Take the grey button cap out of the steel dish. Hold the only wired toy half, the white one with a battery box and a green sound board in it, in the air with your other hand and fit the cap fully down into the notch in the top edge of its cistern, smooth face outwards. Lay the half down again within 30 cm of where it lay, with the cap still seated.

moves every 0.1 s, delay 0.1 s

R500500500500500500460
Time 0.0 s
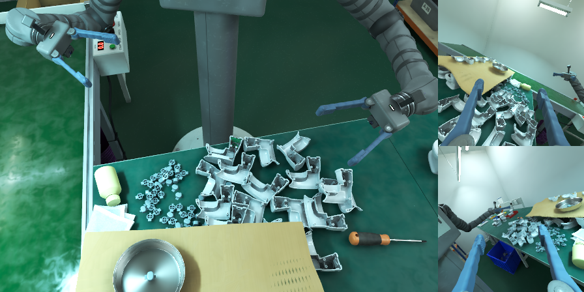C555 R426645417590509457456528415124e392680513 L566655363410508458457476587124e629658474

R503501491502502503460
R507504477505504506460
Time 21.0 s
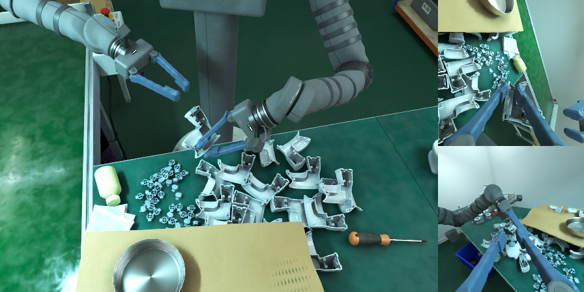C555 R477647393581523446445499417022e351615466 L489673367422563494442432544015e596665424

R470479520 L501507509496515498500
R481486514 L501509510495517498500
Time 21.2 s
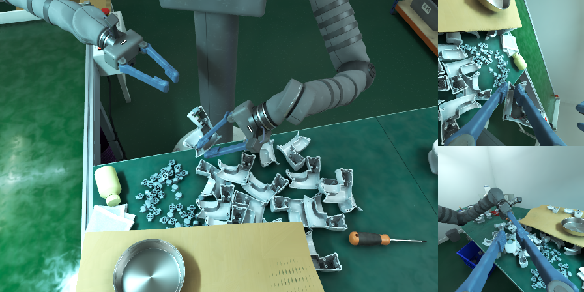C555 R469642398581523446444499417022e347607478 L489675368423563498445434551015e596664423

L502510511494519498500
L503511512493521498500e499491490
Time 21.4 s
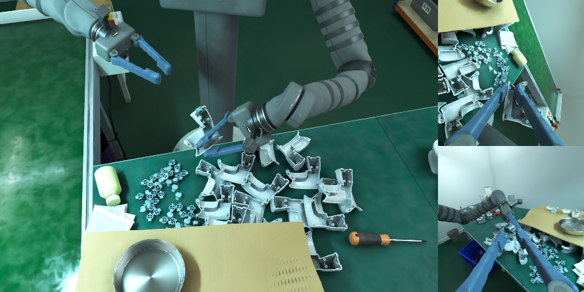C555 R466640400581523446444499417022e346605482 L490676370424564504449436557015e597662421

L503512512493522497500
L503512513493523497500
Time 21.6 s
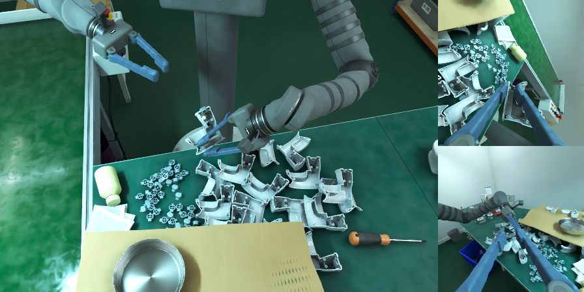C555 R466639400581523446445499417022e346605482 L490677371425565508453438563015e597661421

L503513513493523497500
L504513513492524497500
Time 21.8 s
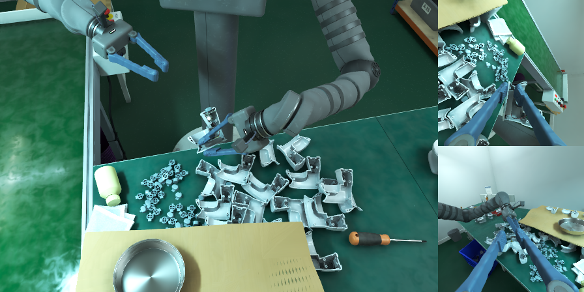C555 R466639400581523446445499417022e346605482 L490679373427567515461442571015e596660419

L504513514492524497500
L504513513492524497500
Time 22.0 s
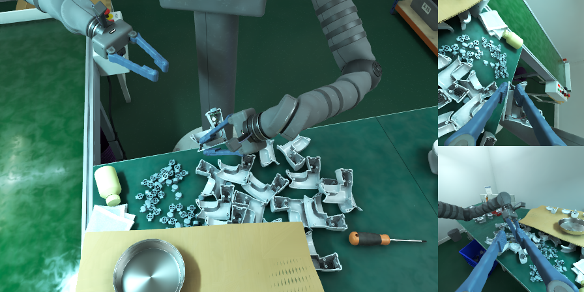C555 R466639400581523446445499417022e346605482 L491682375430569521469445578015e596658416

L503513513492524497500
L503514513492524497500
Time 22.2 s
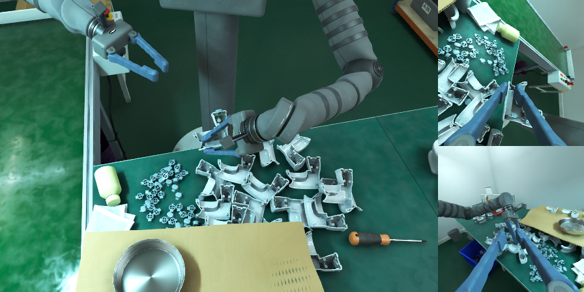C555 R466639400581523446445499417022e346605482 L492684378436571528482450585015e595654413

L503514513491523497500
L504515513491523496500
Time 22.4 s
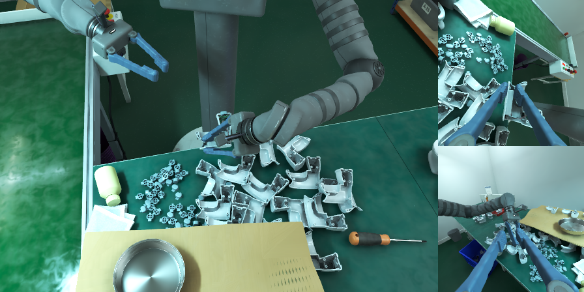C555 R466639400581523446445499417022e346605482 L492686380440573532490453588015e594653412

L504517513490522497500
L504518512489521497500
